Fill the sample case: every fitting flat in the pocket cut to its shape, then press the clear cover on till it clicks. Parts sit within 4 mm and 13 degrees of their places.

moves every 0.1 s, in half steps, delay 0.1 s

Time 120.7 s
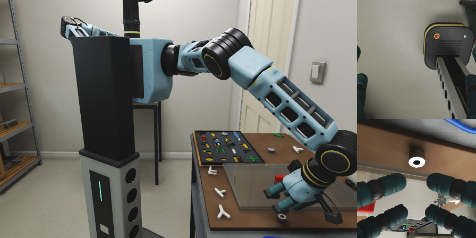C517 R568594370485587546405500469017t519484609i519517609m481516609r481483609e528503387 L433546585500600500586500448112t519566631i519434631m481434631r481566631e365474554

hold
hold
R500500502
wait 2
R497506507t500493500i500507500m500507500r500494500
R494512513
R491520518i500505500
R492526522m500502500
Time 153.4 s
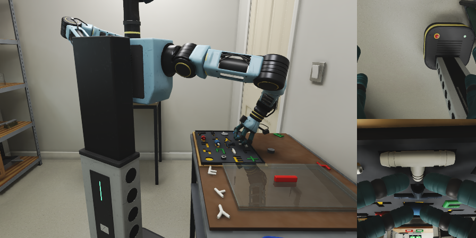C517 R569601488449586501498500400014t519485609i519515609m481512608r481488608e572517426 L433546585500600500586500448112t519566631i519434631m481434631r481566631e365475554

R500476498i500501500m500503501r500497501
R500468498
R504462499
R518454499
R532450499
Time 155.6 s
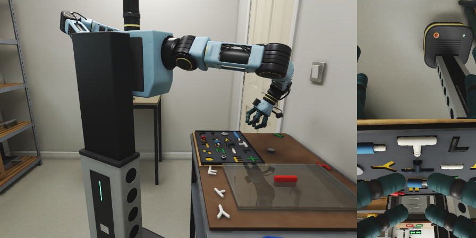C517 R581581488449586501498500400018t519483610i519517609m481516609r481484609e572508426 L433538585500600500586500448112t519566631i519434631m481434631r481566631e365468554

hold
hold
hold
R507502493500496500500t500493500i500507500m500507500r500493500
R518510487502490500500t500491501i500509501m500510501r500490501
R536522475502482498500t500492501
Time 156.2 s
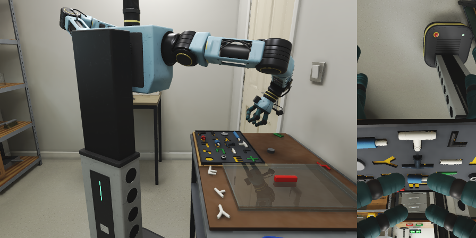C517 R582579488449586500499500400021t519481610i519518609m481518609r481482609e572505426 L433536585500600500586500448112t519566631i519434631m481434631r481566631e365464554

R551532467502472498500i500505501m500505501r500495501
R569542456499466496500
R579550452499462496500
R575552453501466496500
R564548461501472496500
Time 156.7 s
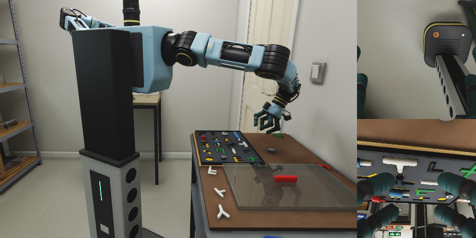C517 R593586481450586492517501401036t519474611i519526610m481526611r481474610e574510432 L433536585500600500586500448112t519566631i519434631m481434631r481566631e365465554

R546540470499480496500
R527530479499486496500
R512518490
hold
hold
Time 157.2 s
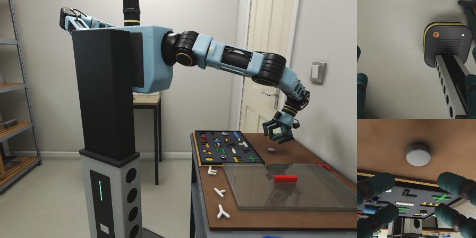C517 R602593475453587486530501405036t519474611i519526610m481526611r481474610e574515438 L433536585500600500586500448112t519566631i519434631m481434631r481566631e365465554

hold
hold
R493504495
R487512494
R480520491
R476526492
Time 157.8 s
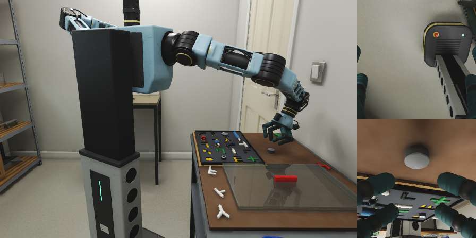C517 R601595475454587485531500405036t519474611i519526610m481526611r481474610e574516437 L433536585500600500586500448112t519566631i519434631m481434631r481566631e365464554

R476530492
R480532491
R485532494
R491528495
R493522497500500498500
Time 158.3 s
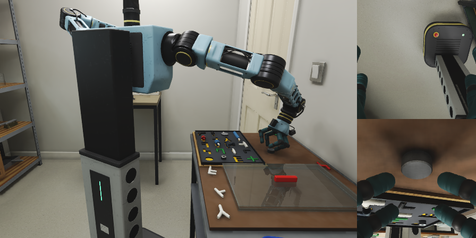C517 R598602474453587485531500405036t519474611i519526610m481526611r481474610e573517436 L433536585500600500586500448112t519566631i519434631m481434631r481566631e365464554

R498516498
hold
hold
R498500498
hold
hold
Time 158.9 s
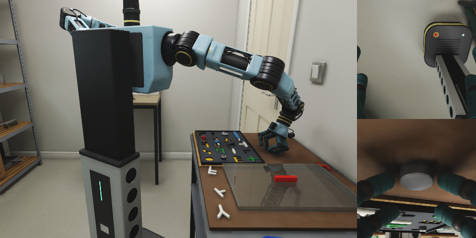C517 R598605473454588485531500405036t519474611i519526610m481526611r481474610e573518437 L433536585500600500586500448112t519566631i519434631m481434631r481566631e365464554

Rt500509499i500491499m500491499r500509499
Rt500502499i500497499m500497499r500503499
Rt500501499
Rt500502498i500498498m500498498r500502498
Rt500505498i500495497m500495497r500505497
Rt500506497i500492496m500492496r500508496
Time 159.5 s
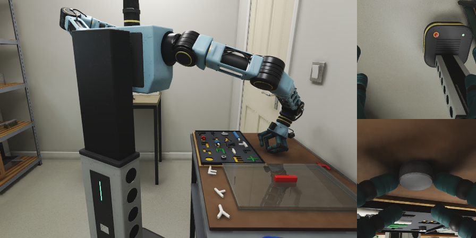C517 R598605473454588485531500405030t519477610i519523610m481522610r481478610e573518437 L433536585500600500586500448112t519566631i519434631m481434631r481566631e365464554

R498496498t500505498m500493497r500507497
R498494498i500492497
R498488498t500505498
R498482500
R498472498i500493496
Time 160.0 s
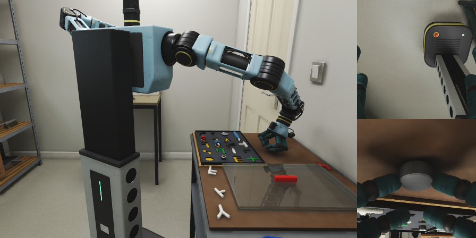C517 R597604473454588485531500405025t519480609i519521609m481514606r481486606e573518437 L433536585500600500586500448112t519566631i519434631m481434631r481566631e365464554

R496464499
R485454494500496500500
R467444487500490500500
R439442478500482500500
R409452465500474502500
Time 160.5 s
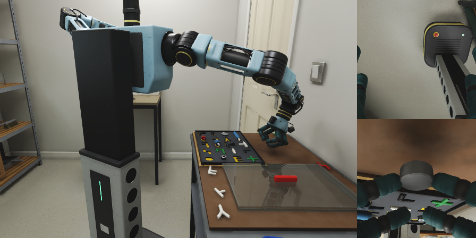C517 R596597473455588484533500406024t519480609i519521609m481514606r481486606e573513432 L433536585500600500586500448112t519566631i519434631m481434631r481566631e365464554

R383466455500468502500
R361482447500462502500
R350490443500460502500
R344496442499460504500
R342498440499462504500
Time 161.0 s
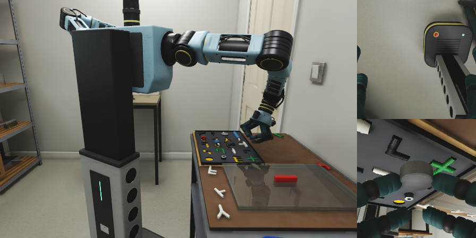C517 R574590464460588475553499415024t519480609i519521609m481514606r481486606e570499420 L433536585500600500586500448112t519566631i519434631m481434631r481566631e365464554

R340498442499462504500
R346498443500464502500
R353500446500468502500
R372508453500474502500
R398522463501480504500
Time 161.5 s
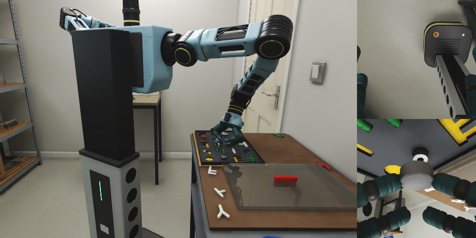C517 R543590453468588464573499432024t519480609i519521609m481514606r481486606e566491416 L433536585500600500586500448112t519566631i519434631m481434631r481566631e365464554

R429532476501486504500
R459536485500492502500
R478528492
R489518496
hold
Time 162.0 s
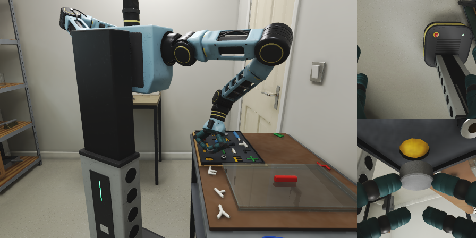C517 R529596448471587461580500440024t519480609i519521609m481514606r481486606e568497418 L433536585500600500586500448112t519566631i519434631m481434631r481566631e365464554

hold
hold
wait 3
R502500498
hold
hold
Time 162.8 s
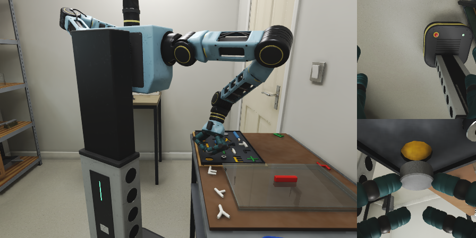C517 R528597448470587461580500440024t519480609i519521609m481514606r481486606e568498418 L433536585500600500586500448112t519566631i519434631m481434631r481566631e365464554

hold
R500504500
R500510500
R498516500
R498520498
R498520498
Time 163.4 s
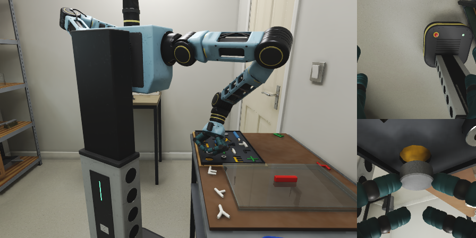C517 R529598448470587461580500440024t519480609i519521609m481514606r481486606e569499418 L433536585500600500586500448112t519566631i519434631m481434631r481566631e365464554

R498518498
R500514498
R500510498
hold
hold
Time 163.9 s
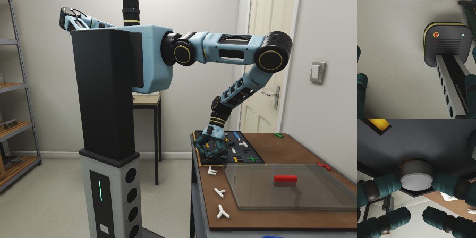C517 R529602448470587461580500440024t519480609i519521609m481514606r481486606e569502419 L433536585500600500586500448112t519566631i519434631m481434631r481566631e365464554

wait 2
Rt500502499i500496498
R498502500t500499500i500499500
Rt500498500i500502500m500502500r500498500
Rt500496500i500504500m500505500r500495500
R500496498t500495501i500505501m500509502r500491502
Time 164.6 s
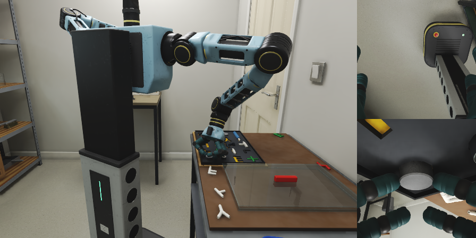C517 R529602448470587461580500440028t519478609i519522610m481515606r481485606e569502419 L433536585500600500586500448112t519566631i519434631m481434631r481566631e365464554

R500492498i500505501m500509503r500491503
R500484498t500499500i500502500m500507503r500493503
R500476498500498500500
R506462497500494500500m500502502r500498502
R517450495500486500500
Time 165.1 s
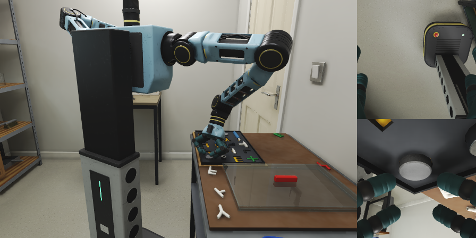C517 R529600448471587461580500440035t519475609i519526610m481524609r481476609e569500419 L433536585500600500586500448112t519566631i519434631m481434631r481566631e365464554

R541444493502470500500t500499501m500501501r500499501
R569448490502450500500
R597464487502432500500
R619482486504420499500e488480488
R632494487504416497500e492480489
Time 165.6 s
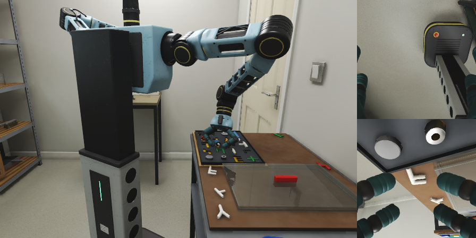C517 R541590447483588456594501466035t519474610i519525610m481525610r481475610e567492416 L433536585500600500586500448112t519566631i519434631m481434631r481566631e365464554

R638498488504416497500e492478491
R642498488502416498500e493476493
R644500489504416499500e491474495
R647500491504418499500e488478492
R649500493504422499500e491478493
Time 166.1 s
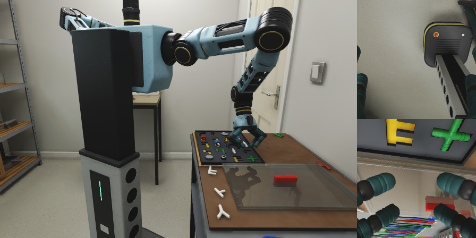C517 R567590445507589456598501517035t519474610i519525610m481525610r481475610e565487415 L433536585500600500586500448112t519566631i519434631m481434631r481566631e365464554

R651500492504424499500
R651498494502428500500
R653498494502430500500
R655498496504434499500
R657498495504438499500
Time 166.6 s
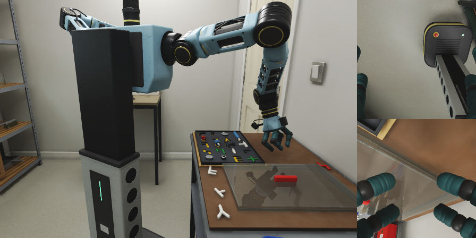C517 R601590443527591468574502567035t519474610i519525610m481525610r481475610e564484414 L433536585500600500586500448112t519566631i519434631m481434631r481566631e365464554

R657498495504444499500
R651498494502450500500
R639500494502458498500
R617508496502468498500
R593516496502476498500
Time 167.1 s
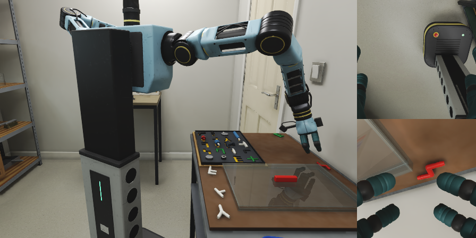C517 R632591442535592481545501589035t519474610i519525610m481525610r481475610e566489416 L433536585500600500586500448112t519566631i519434631m481434631r481566631e365464554

R560522498502484498500
R534524498
R516518499
hold
hold
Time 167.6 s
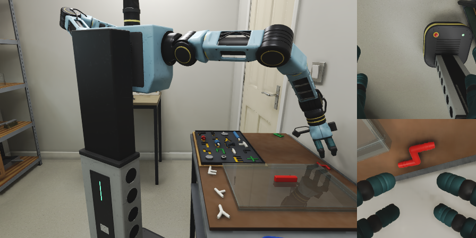C517 R642595442537591485537500593035t519474610i519525610m481525610r481475610e569497419 L433536585500600500586500448112t519566631i519434631m481434631r481566631e365464554

R498500498
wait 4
R496498499
hold
hold
hold
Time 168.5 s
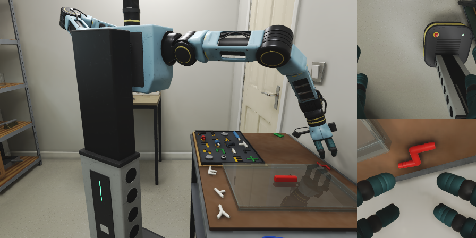C517 R642595442538591485537500593035t519474610i519525610m481525610r481475610e569498419 L433536585500600500586500448112t519566631i519434631m481434631r481566631e365464554

R502504498t500505499i500495499m500496499r500505499
R507510495t500511499i500489499m500490499r500511499
R511518494m500490499
R515526491i500495500m500494500r500505500
R515530491t500501499i500499499m500498499r500501499
R511532492t500503498i500496498m500496498r500504498
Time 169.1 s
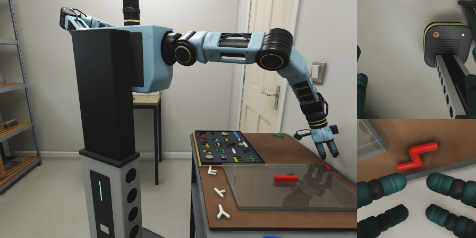C517 R644598441538591485537500593016t519484609i519516609m481516609r481484609e570500421 L433536585500600500586500448112t519566631i519434631m481434631r481566631e365464554

R507530495t500501499i500499499m500498499r500502499
R502526498t500502499i500497498m500496498r500504498
R500520500t500499501i500500501m500500501r500499501
R498512498m500501501
R498506498t500499501i500501502
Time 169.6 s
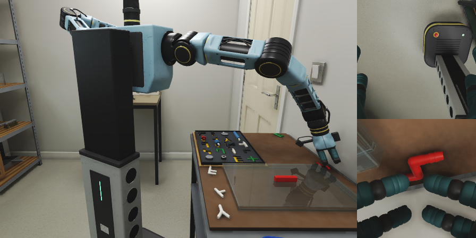C517 R646604440538591485537500593011t519486608i519514607m481513608r481487608e571506423 L433536585500600500586500448112t519566631i519434631m481434631r481566631e365464554

R498502498
hold
hold
hold
Rt500505500i500495500m500495500r500505500
hold
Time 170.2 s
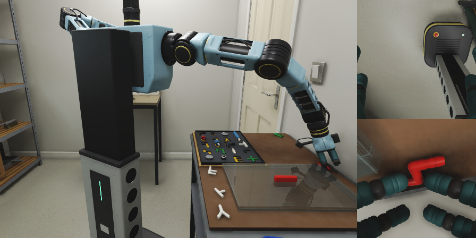C517 R646605440538591485537500593013t519485609i519515609m481514609r481485609e571507423 L433536585500600500586500448112t519566631i519434631m481434631r481566631e365464554

Rt500505500i500495500r500505500
Rt500505500i500495500m500495500r500505500
Rt500505500i500495500m500495500r500505500
Rt500504500i500495500m500495500r500505500
Rt500501499i500498498m500499499r500501499
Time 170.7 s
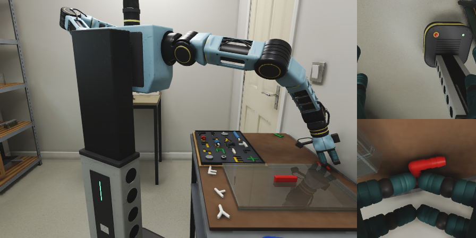C517 R646605440538591485537500593000t519492610i519509610m481507609r481493609e571507423 L433536585500600500586500448112t519566631i519434631m481434631r481566631e365464554

R498496500t500503497i500494495m500497497r500503497
R498490498t500505495i500492493m500494494r500506494
R498480498
R498472498i500492494m500495496r500505496
R494464501t500503498i500495497m500497499r500503499
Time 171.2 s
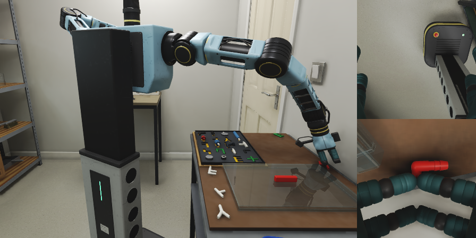C517 R646603440538591485537500593000t519493609i519508610m481506607r481494607e571506423 L433536585500600500586500448112t519566631i519434631m481434631r481566631e365464554

R487452504500494500500m500498499r500502499
R471440509500486500500
R448438515500472500500
R417450526500456500500i500494496m500497498r500503498
R390466535500440502500t500504497i500494495m500496497r500504497e468414467
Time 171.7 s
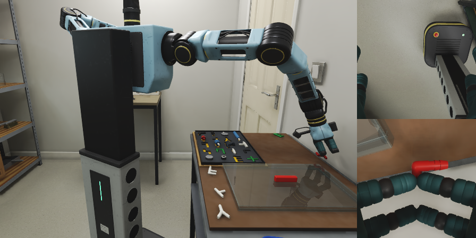C517 R641593442540591488528500596000t519493609i519508610m481506608r481494608e569496419 L433536585500600500586500448112t519566631i519434631m481434631r481566631e365464554

R371482542500426502500i500493495r500505497e464422470
R362492546500416502500t500505497i500492494m500495496r500506496
R360498546500410502500t500505496i500491493m500494496
R362500546501406504500r500506496
R364502546501404504500
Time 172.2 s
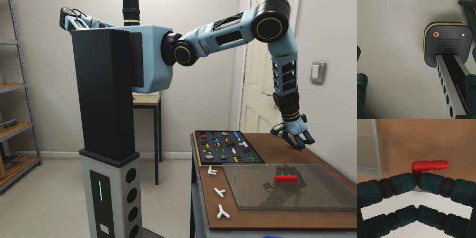C517 R619590451541591507482501598000t519493609i519508610m481506608r481494608e562480413 L433536585500600500586500448112t519566631i519434631m481434631r481566631e365464554

R367502543501404504500
R369502541500402502500
R371502539500400502500
R372500536502398502500
R376500532500396502500
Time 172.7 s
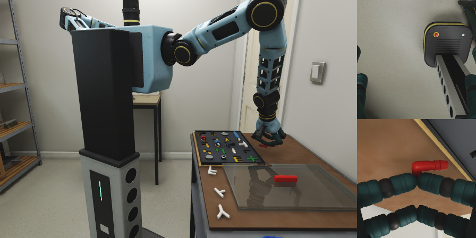C517 R591590461525591532420501561000t519493609i519508610m481506608r481494608e558474411 L433536585500600500586500448112t519566631i519434631m481434631r481566631e365464554

R377500529500396502500
R378500525500396502500
R382500522500394502500
R384500520500394502500
R387500515500394502500
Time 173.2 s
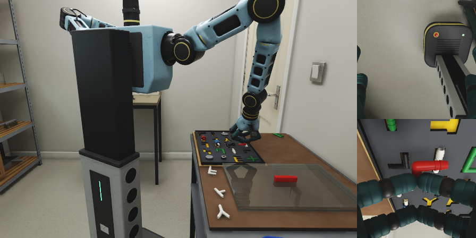C517 R566590468498592540400501493000t519493609i519508610m481506608r481494608e560469417 L433536585500600500586500448112t519566631i519434631m481434631r481566631e365464554

R389500513500392502500
R392500510500392502500
R396500508500392502500
R399500505500392502500
R405502502500394502500
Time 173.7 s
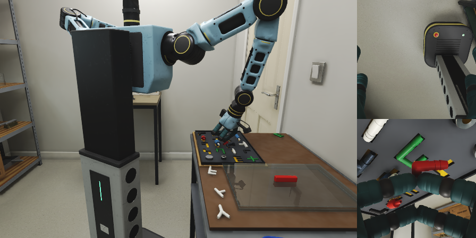C517 R544590471471592527432500426000t519493609i519508610m481506608r481494608e566466433 L433536585500600500586500448112t519566631i519434631m481434631r481566631e365464554

R413504501500400502500
R425514501500412502500
R439526498500428502500
R457534497500448502500
R473536499502468502500
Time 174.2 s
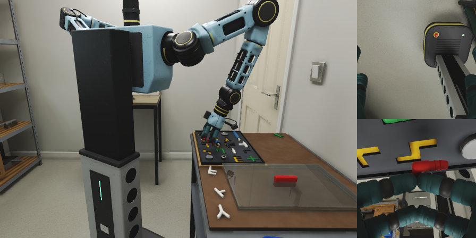C517 R529593471460592504489500401000t519493609i519508610m481506608r481494608e570468459 L433536586500600500586500448112t519566631i519434631m481434631r481566631e365464554

R486528498502484502500
hold
R498508498500498500500t500504497m500495496r500505496
R498502498t500503499i500494495m500497498r500503498
Rt500502499i500495496m500498499r500502499
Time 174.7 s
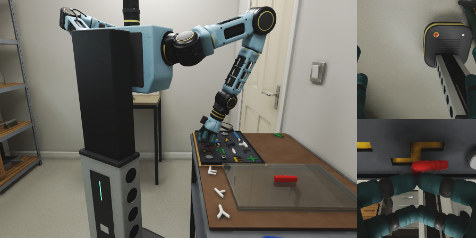C517 R526597470459591500500500400000t519493609i519508610m481506608r481494608e572474467 L433536585500600500586500448112t519566631i519434631m481434631r481566631e365464554

hold
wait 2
R502500498
R504500497
hold
hold
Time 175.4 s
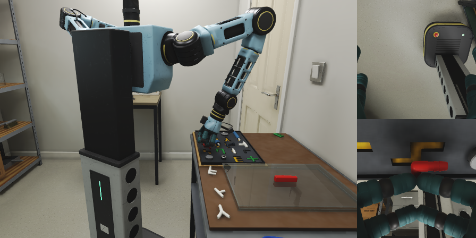C517 R526597471459591500500500400000t519492610i519508609m481506608r481494609e572474467 L433536585500600500586500448112t519566631i519434631m481434631r481566631e365464554

hold
hold
R498504498501502506500
R498508498500504510500
R498514498501506516500
R500518498501506516500
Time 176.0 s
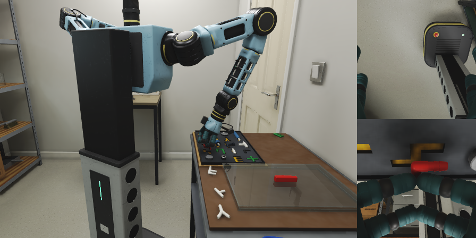C517 R526598471457590500499500400000t519492610i519508609m481506608r481494609e572476465 L433536586500600500586500448112t519566631i519434631m481434631r481566631e365464554

R500520500
R500518500501502506500
R502514500
hold
hold
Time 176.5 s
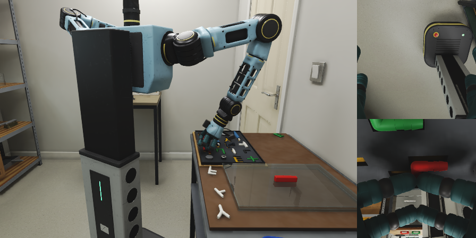C517 R526601471451587502496500400000t519492610i519508609m481506608r481494609e575481461 L433536585500600500586500448112t519566631i519434631m481434631r481566631e365464554

hold
hold
R500502498t500501499i500498498m500499499r500501499
Rt500499500i500499500m500499500r500499500
Rt500498500i500502500m500502500r500498500
R498498498t500496500i500505500m500504500r500496500
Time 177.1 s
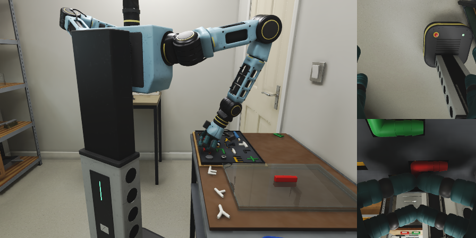C517 R527602471451587502496500400000t519492609i519508609m481507608r481493609e575482461 L433536585500600500586500448112t519566631i519434631m481434631r481566631e365464554

R498496498t500494500i500507500m500507500r500493500
R498492498m500506500
R500484498
R500476498
R502468500e490464500
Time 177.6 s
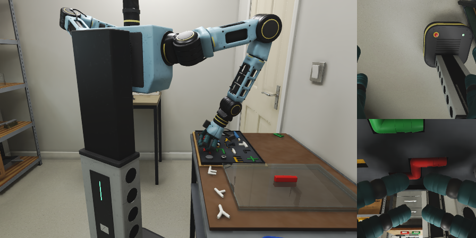C517 R526601471451587502496500400012t519486610i519514609m481513609r481486609e575481460 L433536585500600500586500448112t519566631i519434631m481434631r481566631e365464554

R504462499e486458500
R516454499
R532448499
R546454498
R557468498
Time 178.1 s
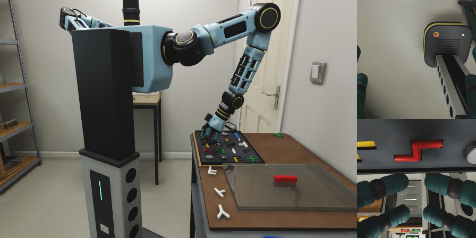C517 R529593471451587502496501400013t519486610i519515609m481514609r481486609e572471459 L433536586500600500586500448112t519566631i519434631m481434631r481566631e365464554

R555482499
R544492498
R526496500
hold
hold
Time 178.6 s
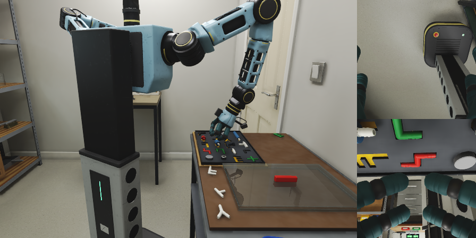C517 R538589471451587502496501400013t519486610i519515609m481514609r481486609e569466455 L433536585500600500586500448112t519566631i519434631m481434631r481566631e365464554

hold
hold
R500500498
B502504500
B508514501
B516528502
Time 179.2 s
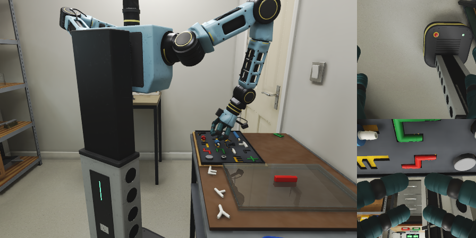C517 R539589471451587502496501400013t519486610i519515609m481514609r481486609e569466455 L432536586500600500586500449112t519566631i519434631m481434631r481566631e364464555

B523539503
B525543503
B524540503
B518531502
B510517501
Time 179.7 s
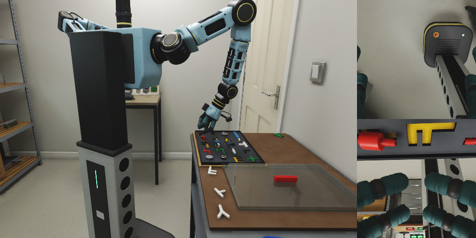C517 R526589495451587501498500400013t519486610i519515609m481514609r481486609e559466476 L419537609500600499586499449112t519566631i519434631m481434631r481566631e353464573

hold
hold
hold
hold
hold
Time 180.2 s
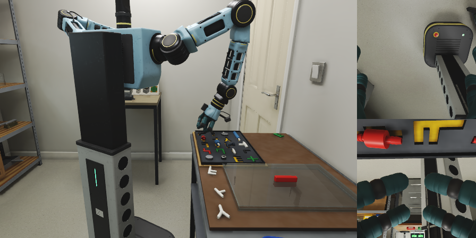C517 R526589494450587502497501400013t519486610i519515609m481514609r481486609e556466480 L419535608500600500586500449112t519566631i519434631m481434631r481566631e350464577

hold
hold
hold
hold
hold
